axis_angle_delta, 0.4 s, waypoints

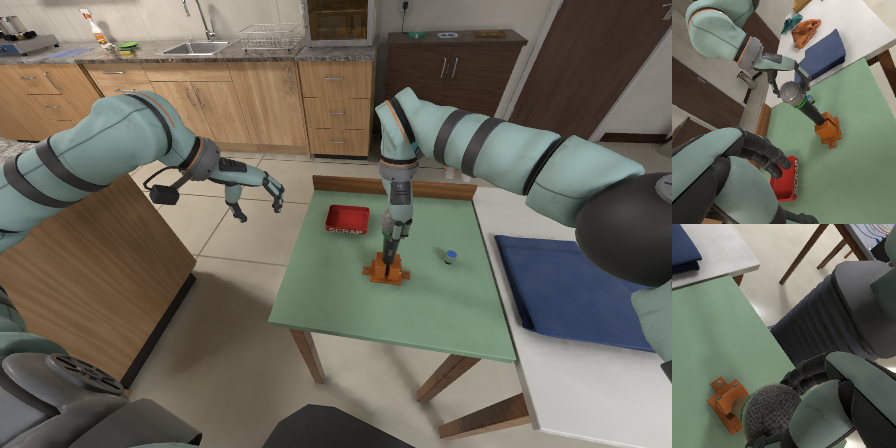R 512 77 205, 37 15 -91, -85 -33 -40, 50, tips 15 8 105, 18 70 105, 3 70 105. L 384 303 273, 0 0 -100, -73 68 0, 48, tips 12 -9 104, 18 -69 105, 4 -70 105. Base. Camera 140 34 583, 62 30 -73, 39 -92 -5

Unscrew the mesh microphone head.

right position: 0.2 0.1 0.1; rotation: 0.00 0.00 1.00 53.7; gripper: 3.5; thumb: -0.4 2.4 -0.4; index: -0.1 -1.7 -0.2; middle: 0.0 -1.0 -0.2
left position: 0.0 0.1 0.0; gripper: 4.8; thumb: 0.0 0.0 0.0; index: 0.0 0.0 0.0; middle: 0.0 0.0 0.0
base: 0.0 0.0 0.0
